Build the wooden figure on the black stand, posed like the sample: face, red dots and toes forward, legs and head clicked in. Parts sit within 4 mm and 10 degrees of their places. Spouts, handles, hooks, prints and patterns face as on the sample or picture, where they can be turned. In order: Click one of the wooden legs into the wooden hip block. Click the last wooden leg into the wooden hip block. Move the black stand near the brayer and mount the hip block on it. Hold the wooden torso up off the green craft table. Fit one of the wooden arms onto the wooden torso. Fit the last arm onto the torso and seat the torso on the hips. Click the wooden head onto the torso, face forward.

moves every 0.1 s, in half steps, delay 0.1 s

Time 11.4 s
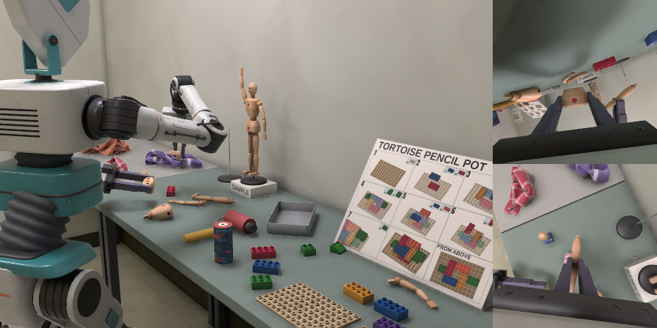C515 R437610713489597520599511505015e472576637 L420627681598519507497478598059e283624651

R484436410472528501500e527422489 L536488482517532496500
R482440409474528501500e521424488 L536486480515532496500
R482444409474530501500e520424484 L537486478515534496500
R482450413474530501500e521428476 L535488478517534494500
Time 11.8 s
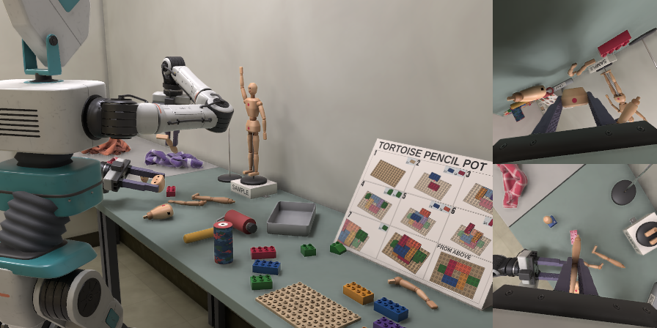C515 R433596694492600504598508482015e477560635 L428625677597517485520467592059e290618666

R481460417475532503500e517440476 L533488480517532494500
R481470421475532503500e515448474 L532488482517530496500
R480482425475532503500e516454470 L532488482517532496500
R482494431477532503500e514458469 L532488484517532494500
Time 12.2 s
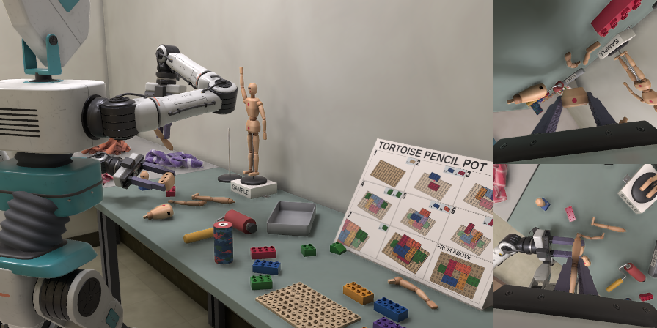C515 R430587676490599488591504459015e481547630 L435622672591516463540455580059e304616670

R483510440477532503500e516470468 L532490485517530494500
R484528448479534504500e515488472 L528492485515528496500
R487548458481532504500 L515494490510518499500
R489560469483528504500
